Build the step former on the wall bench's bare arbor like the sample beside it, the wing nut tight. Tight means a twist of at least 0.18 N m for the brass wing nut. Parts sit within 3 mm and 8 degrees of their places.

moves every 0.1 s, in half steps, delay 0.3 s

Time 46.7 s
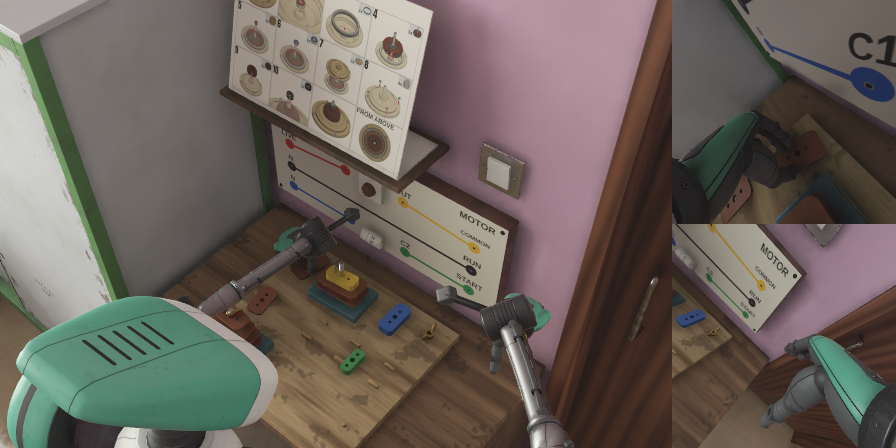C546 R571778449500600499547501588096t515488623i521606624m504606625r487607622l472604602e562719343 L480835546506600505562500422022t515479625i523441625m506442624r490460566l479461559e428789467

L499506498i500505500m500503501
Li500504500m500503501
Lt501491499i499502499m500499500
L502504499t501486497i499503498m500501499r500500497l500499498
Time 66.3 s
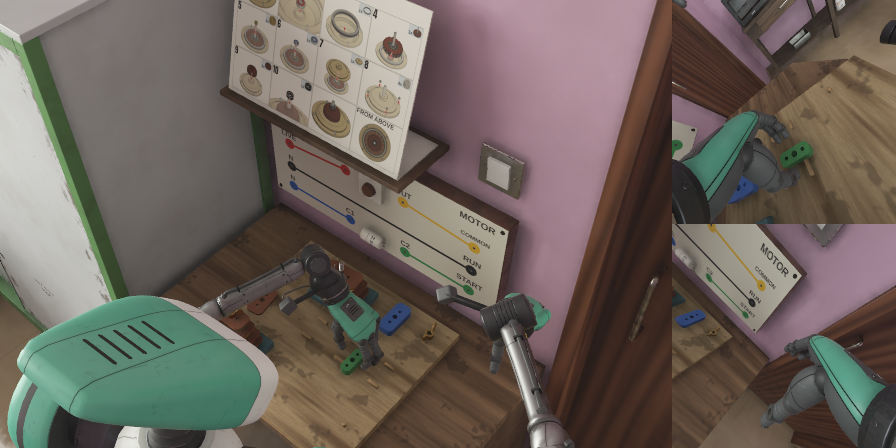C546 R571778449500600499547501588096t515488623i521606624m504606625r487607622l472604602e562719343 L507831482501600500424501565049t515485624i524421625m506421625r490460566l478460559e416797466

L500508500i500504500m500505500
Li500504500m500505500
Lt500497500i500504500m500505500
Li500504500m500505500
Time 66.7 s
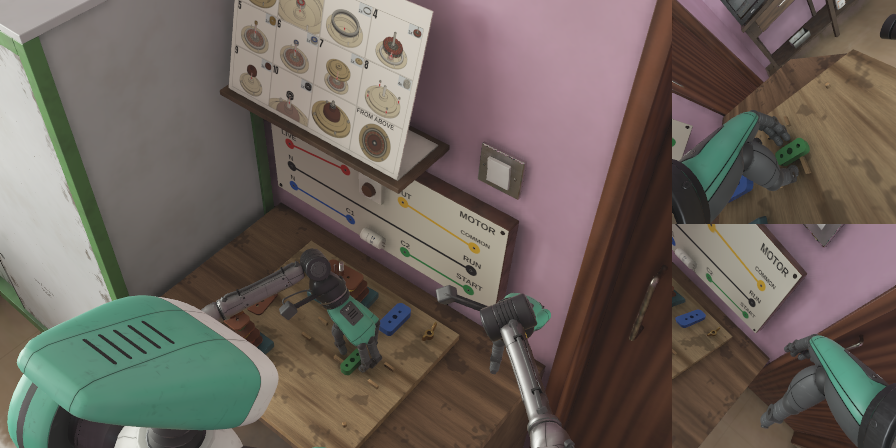C546 R571778449500600499547501588096t515488623i521606624m504606625r487607622l472604602e562719343 L507835482501600500424501564036t515479624i524428625m506429625r490460566l478460559e416798465

Lt500497500i500503500m500505500
Lt500497500i500503500m500505500
Lt500497500i500503500m500505500
L500496500t500497500i500503500m500505500
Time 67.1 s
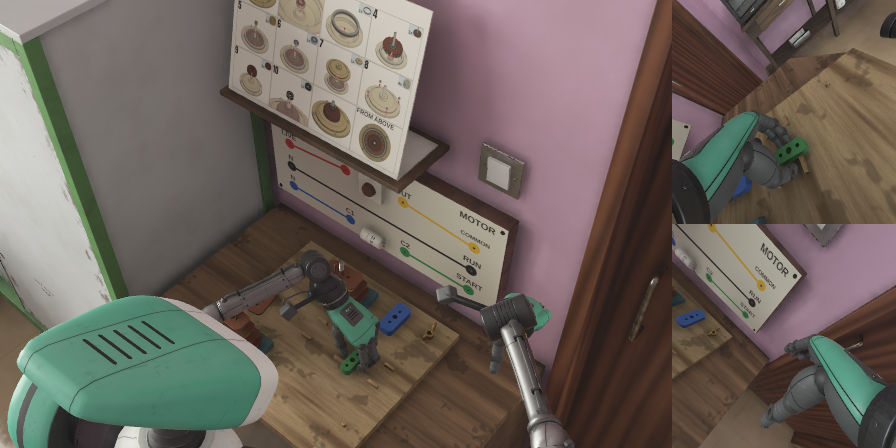C546 R571778449500600499547501588096t515488623i521606624m504606625r487607622l472604602e562719343 L507835483501600500423501564028t515476624i524432625m506435625r490460566l478460559e416798465

L500480500t500496501i500503501m500505500
L498464501499496498500t500501500i500504500m500500499
L498456507499484498500i500504500m500499499
L497456510500470500500i500506499
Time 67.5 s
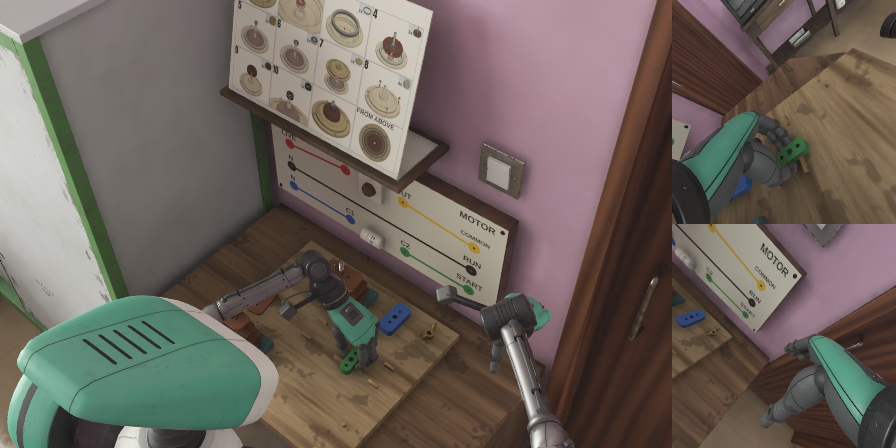C546 R571778449500600499547501588096t515488623i521606624m504606625r487607622l472604602e562719343 L507834483501600500424501564022t515475624i524436625m506439626r490460566l478460559e416798465

L497456515500462500500t500493499i500501500m500502500
L496458521500460500500t501486497i499503499m500506498r500500498l500500499
L497462525500462500500t502480495i499505498m500508497r500500497l501500497
L496466531500462500500t502481495i498508497m499509496
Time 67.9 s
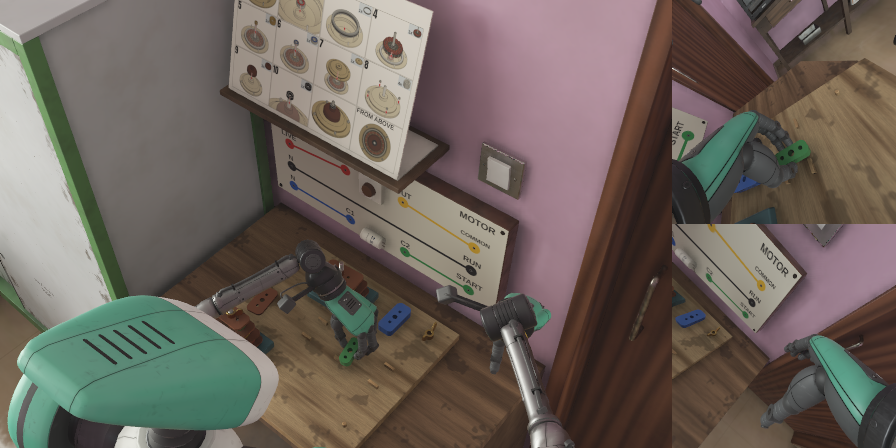C546 R571778449500600499547501588096t515488623i521606624m504606625r487607622l472604602e562719343 L507825485501600500413501549022t515476624i524439625m506438625r490460566l478460559e413797466

L496466534500462500500r500500497
L494468535500460500500t501483495r500500497l500500498
L494470535500460500500m500509496l500500498
L494470535501462502500r500500497l500500498e490486510
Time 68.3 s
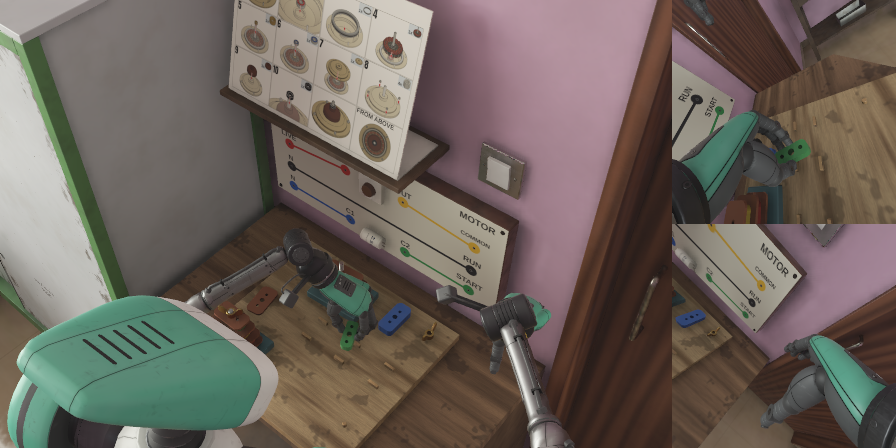C546 R571778449500600499547501588096t515488623i521606624m504606625r487607622l472604602e562719343 L506818490501600500404502526019t516472624i523438625m506439625r490460563l479460557e410796468

L494470535501462502500l500499498
L494470535500460500500r500499497l500499498
L496472537500460500500
L494472538500462500500r500499498l500499498
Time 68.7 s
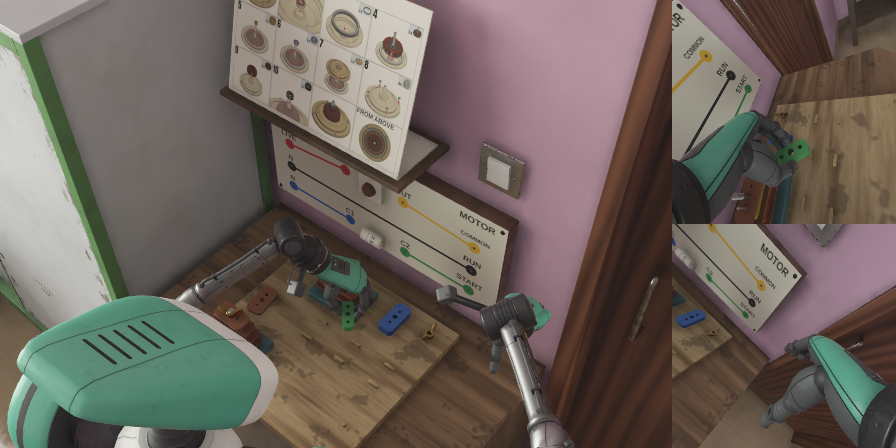C546 R571778449500600499547501588096t515488623i521606624m504606625r487607622l472604602e562719343 L505812497501600500400501498019t515472624i523438625m506439625r490460560l479460554e408794469

L494476538500462500500
L494478541500462500500
L493482543503460500500r499499499
L493486543503460500500
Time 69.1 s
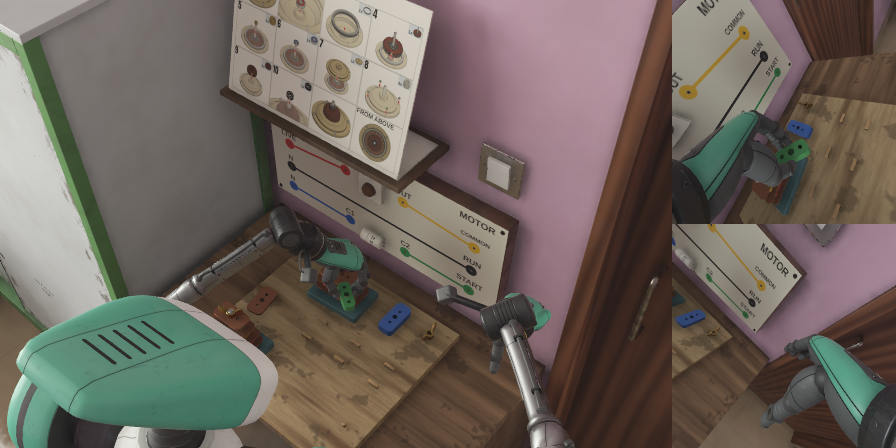C546 R571778449500600499547501588096t515488623i521606624m504606625r487607622l472604602e562719343 L503805506501600499406501466019t515472624i523438625m506439625r490459557l478459552e408792471

L493492543500462500500
L493496546500462500500
L493498546500460500500
L493500543500462500500
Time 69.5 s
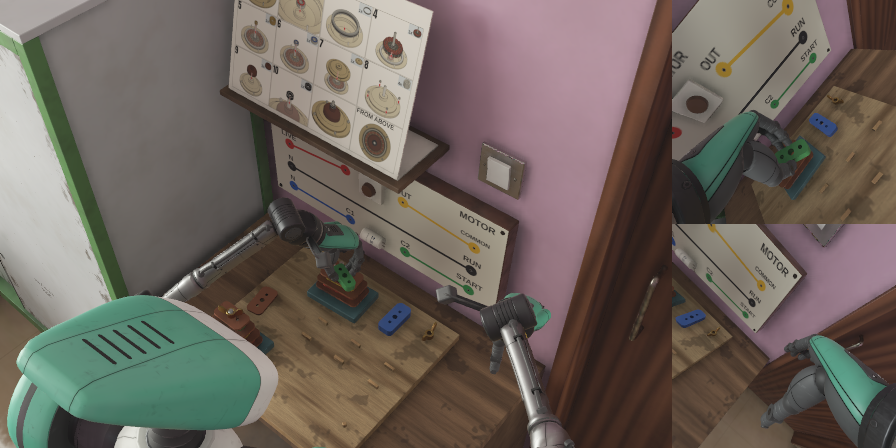C546 R571778449500600499547501588096t515488623i521606624m504606625r487607622l472604602e562719343 L502803515501600500419501441019t515472624i523438625m506439625r490458556l478458551e410790472

L494508535501472502500
L496516524501482502500
L499514511
L498506504502498499500
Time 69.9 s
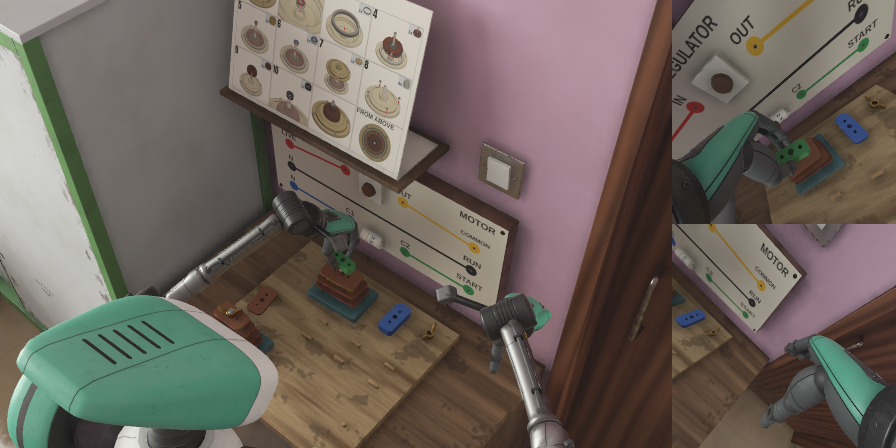C546 R571778449500600499547501588096t515488623i521606624m504606625r487607622l472604602e562719343 L501803524501600499436500423019t515472624i523438625m506439625r490458556l478458551e414788472

L500500500t500484496m499510496r500499499
hold
hold
hold
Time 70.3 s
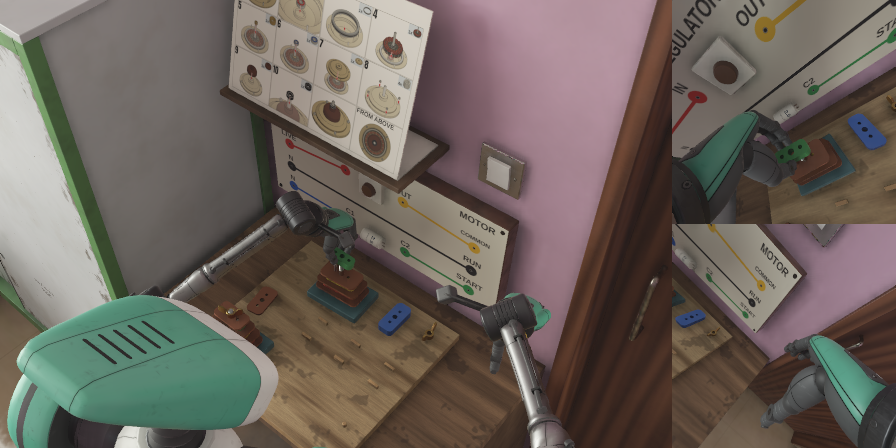C546 R571778449500600499547501588096t515488623i521606624m504606625r487607622l472604602e562719343 L500805526501600500440501420019t515473624i523438625m506439625r490458556l478458551e414789472

L498498501498502497500
L498496501494502492500
L494498502490504485500
L494500502490504480500
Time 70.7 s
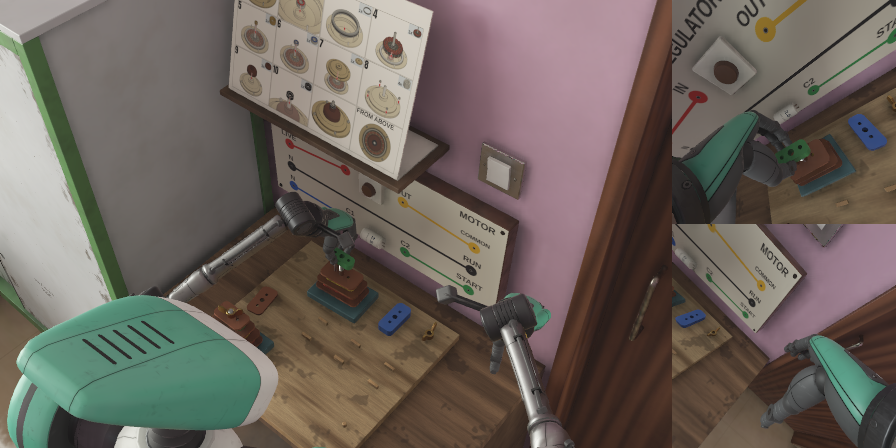C546 R571778449500600499547501588096t515488623i521606624m504606625r487607622l472604602e562719343 L501805526502600500440501420019t515473624i523439625m505440625r490457556l478458551e413789472

L495500504490504485500
L497500502494502489500
hold
L500500500499500498500
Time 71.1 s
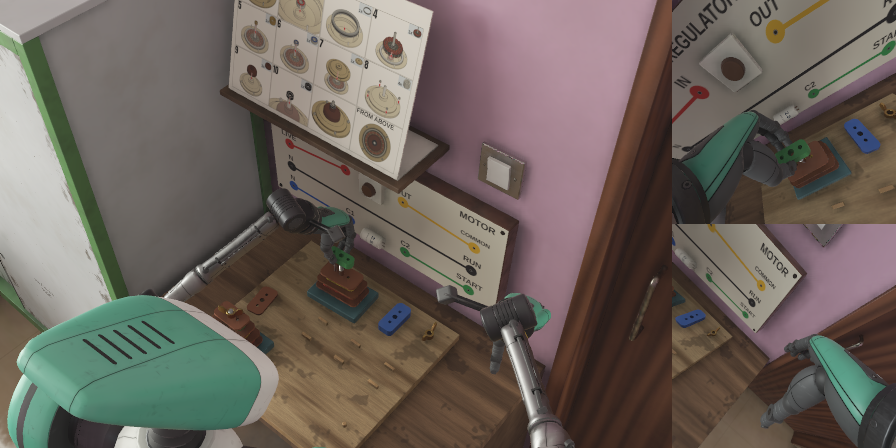C546 R571778449500600499547501588096t515488623i521606624m504606625r487607622l472604602e562719343 L500805526512599493438502422019t515473624i523439625m505440625r490457556l478458551e411791471

hold
hold
L500506500499502498500
L500512500
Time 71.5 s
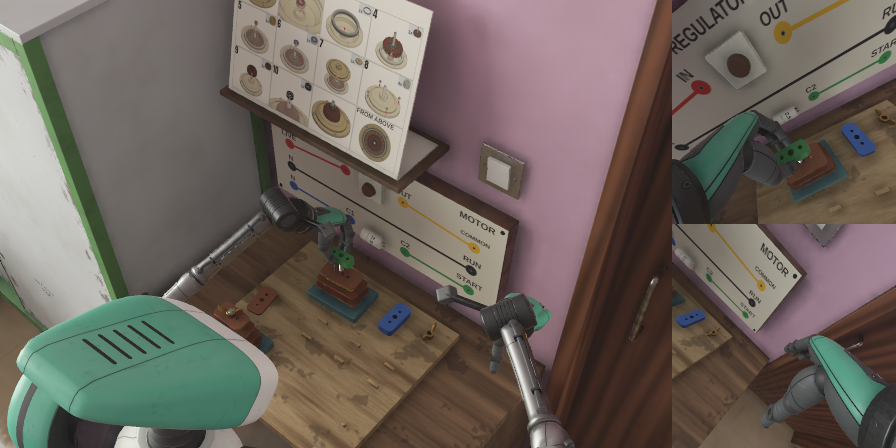C546 R571778449500600499547501588096t515488623i521606624m504606625r487607622l472604602e562719343 L500805527515598491438503422019t515473624i523439625m505440625r490457556l478458551e410791471

L500516500
L500514500
L499510498
hold
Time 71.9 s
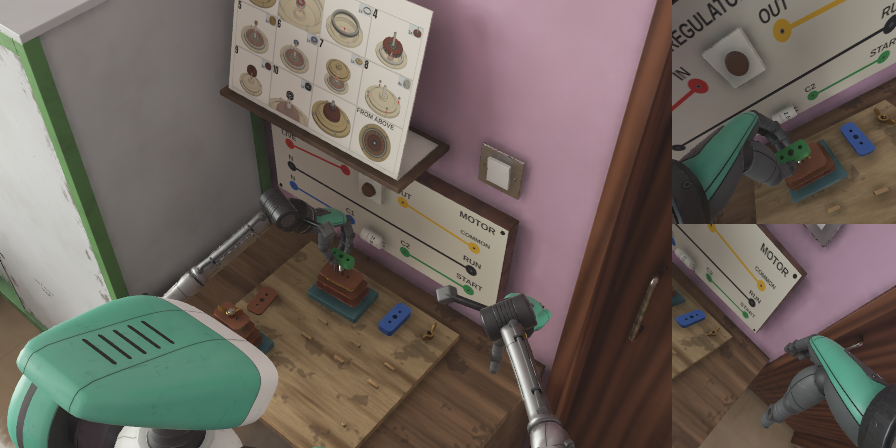C546 R571778449500600499547501588096t515488623i521606624m504606625r487607622l472604602e562719343 L500806527516598490437503423019t515473624i523439625m505440625r490457556l478458551e410792470

hold
L500498500
hold
hold
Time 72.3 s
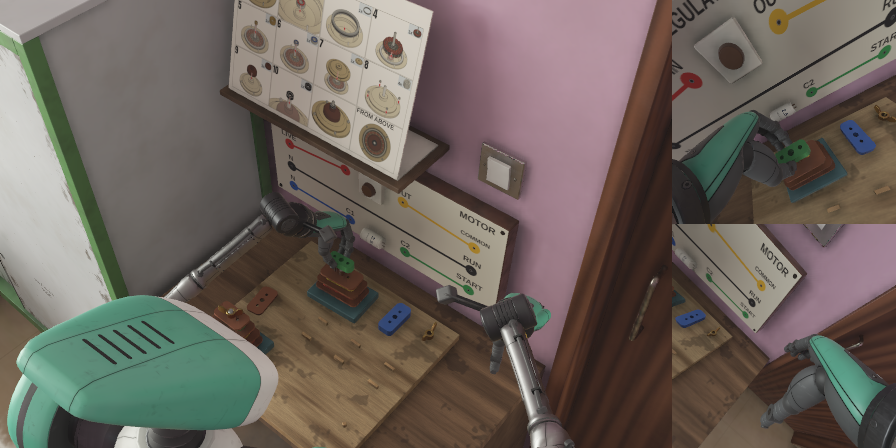C546 R571778449500600499547501588096t515488623i521606624m504606625r487607622l472604602e562719343 L500808527516598490437503422019t515473624i523439625m505440625r490457556l478458551e410793470

L500512500t499483495i500507498
L500524500
L500530500
L500528500
L500522500
L500516500
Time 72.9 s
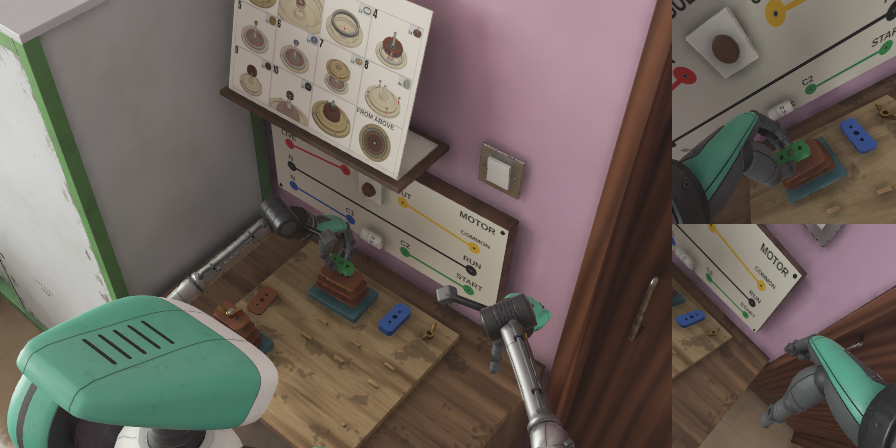C546 R571778449500600499547501588096t515488623i521606624m504606625r487607622l472604602e562719343 L500812527516598490437503422019t514473624i524439625m505439625r490457556l478458551e409794469

L500508500
Lt501482495i499506498
hold
hold
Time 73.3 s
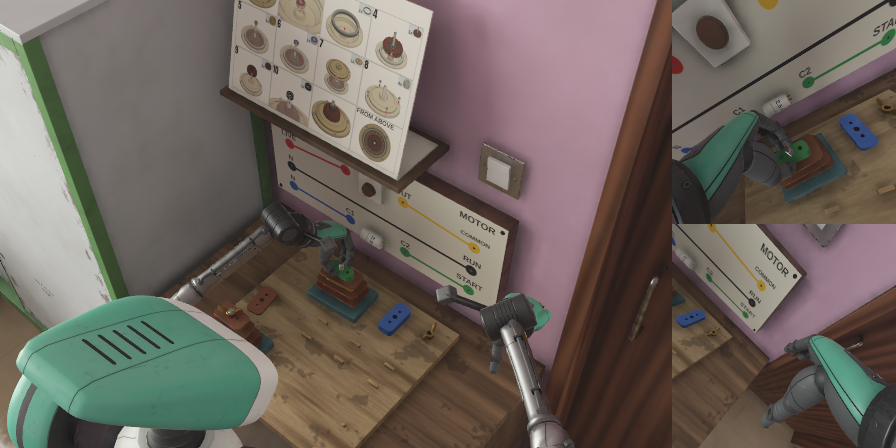C546 R571778449500600499547501588096t515488623i521606624m504606625r487607622l472604602e562719343 L500816527516598490437503422019t514473624i524439625m505439625r490457556l478458551e409795468

L500498500t501491498i499503499m500505498
L500492500t500501500i500501500m500501500
L500476500i500499500m500499500
L497460500500504500500t500501500i500498500m500498500
L490454497503516500500t500501500i500497500m500497500
L482458499506528501500t500502500i500497500m500497500
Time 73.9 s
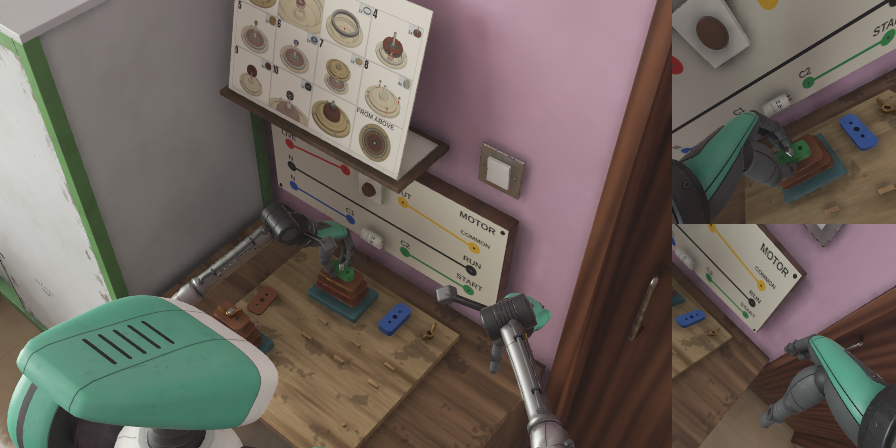C546 R571778449500600499547501588096t515488623i521606624m504606625r487607622l472604602e562719343 L500814527516598491437503422022t514476625i524439625m506439625r490457556l478458551e409795469

L468476497506534501500t500507500i500490500m500490500r500500503l500501502
L456496496506536501500t501512500i500485500m500485500r500501504l501502505
L452510494507538499500i500486500m500486500r500502507l500501504
L452514494508538501500t501506500m501491500
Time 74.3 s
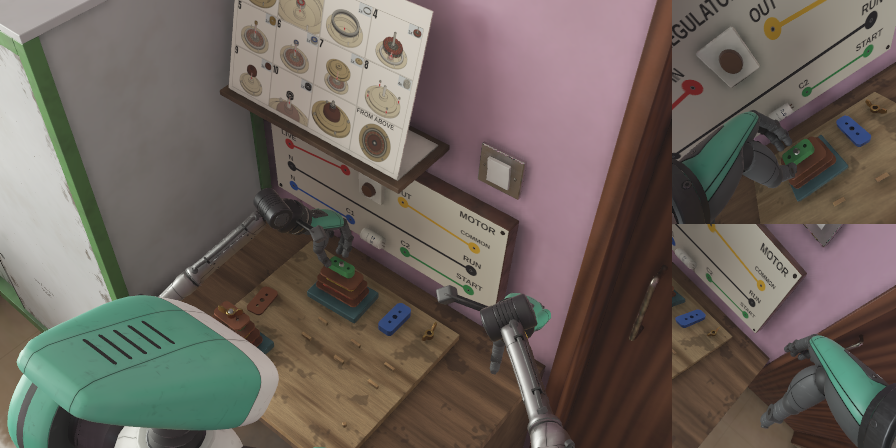C546 R571778449500600499547501588096t515488623i521606624m504606625r487607622l472604602e562719343 L495806526514599491423505437033t514479625i524431625m506431625r490458557l478459552e406792471

L451516495507538502500r500500504l500500502
L451514495504538502500r500500502
L451514495504538502500r500500502
L452516494506536501500r500500502l500500502
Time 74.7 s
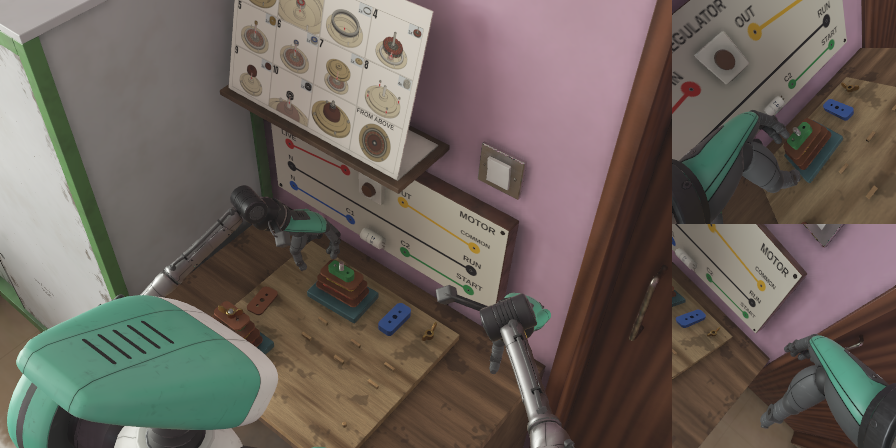C546 R571778449500600499547501588096t515488623i521606624m504606625r487607622l472604602e562719343 L485809525511599494408508461053t515488625i524420625m506420626r490459563l478460556e397793470

L452516494506536501500r500500502
L452518494505538503500t500499500
L454518496504538505500l501500501
L454520496504538502500
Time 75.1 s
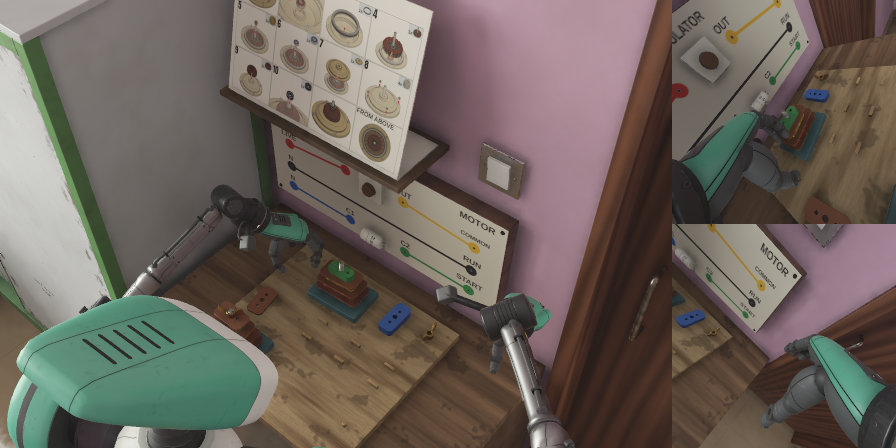C546 R571778449500600499547501588096t515488623i521606624m504606625r487607622l472604602e562719343 L476812524509599496402508484053t515488625i524420625m507419625r490459565l478460558e391793470

L456524496504538502500l501501501
L458528495504538505500
L465532494504538505500
L471538495502538503500
